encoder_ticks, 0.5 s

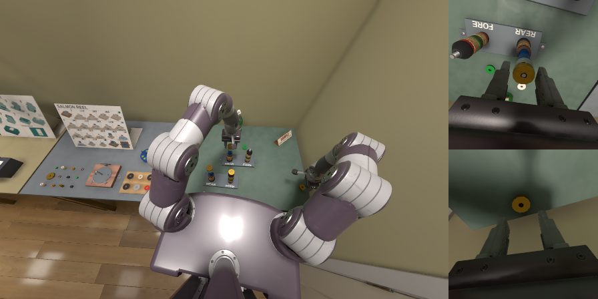R joints 30 43 51 76 -71 11 130, 366 -409 61, 1 -21 -98, 100 1 1, 49. L joints -17 38 30 81 0 31 23, 471 61 184, 0 0 -100, -10 99 0, 43. Torso joints 867. Base. Camera 10 11 908, 51 10 -86, 18 -98 0
2388,2540,2624,2911,1236,2168,3531,49,1852,2478,2395,2967,2046,2396,2313,43,867,0,0,2048

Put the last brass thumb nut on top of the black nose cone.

2388,2541,2624,2911,1236,2168,3531,49,1852,2478,2394,2967,2049,2397,2308,28,867,0,0,2048
